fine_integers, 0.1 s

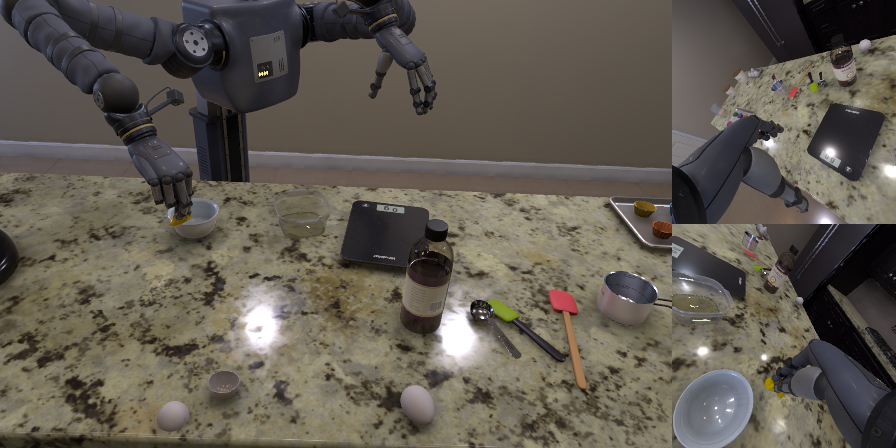R 419 -519 105, 7 0 -100, 100 0 7, 0, tips 15 41 126, 25 52 126, 6 53 127, -10 40 64, -21 39 58. L 594 -106 248, 0 0 -100, -100 0 0, 96, tips 15 12 123, 21 -106 124, 4 -106 125, -13 -107 122, -28 -104 102. Camera 1123 -954 617, -51 65 -56, 77 64 4
41927,-51899,10497,21848,21835,807,0,1461,4079,12612,2482,5191,12624,626,5318,12652,-1000,4004,6429,-2105,3898,5782,59399,-10565,24848,22204,-22216,-29,9600,1507,1197,12309,2108,-10567,12423,400,-10621,12529,-1252,-10688,12155,-2813,-10439,10221

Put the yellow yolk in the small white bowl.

38942,-48617,10277,20720,22794,1059,0,1564,4918,12418,2342,4786,12492,598,5058,12467,-1009,4014,6423,-2067,3898,5763,59399,-10511,24862,22207,-22214,-8,9600,1507,1197,12309,2108,-10567,12423,400,-10621,12529,-1252,-10688,12155,-2813,-10439,10221
